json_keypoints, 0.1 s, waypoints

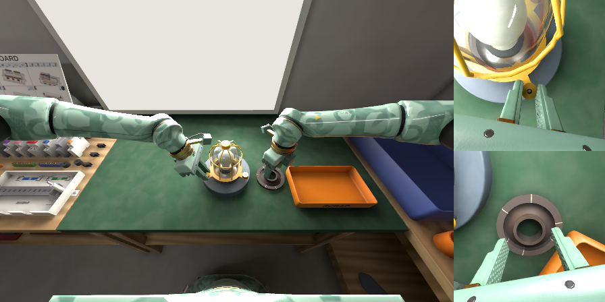R 478 -171 60, 1 -1 -100, 65 -76 1, 60. L 453 74 71, -6 -43 -90, -99 12 0, 19. Base. Head 0 49. Camera 163 -1 525, 66 0 -75, 0 -100 0
{"right": {"points": [477.3, -169.4, 180.0, 452.2, -140.1, 59.5, 504.1, -201.5, 60.6]}, "left": {"points": [459.8, 125.6, 179.1, 433.9, 76.6, 71.0, 472.2, 71.9, 70.8]}, "base": [0.0, 0.0, 0.000], "head": [-0.001, 0.851]}

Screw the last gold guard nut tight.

{"right": {"points": [477.6, -168.8, 181.1, 452.5, -139.5, 60.6, 504.4, -200.9, 61.6]}, "left": {"points": [470.0, 124.6, 179.5, 444.6, 77.9, 71.4, 463.7, 71.8, 71.4]}, "base": [0.1, 0.3, 0.001], "head": [-0.005, 0.851]}
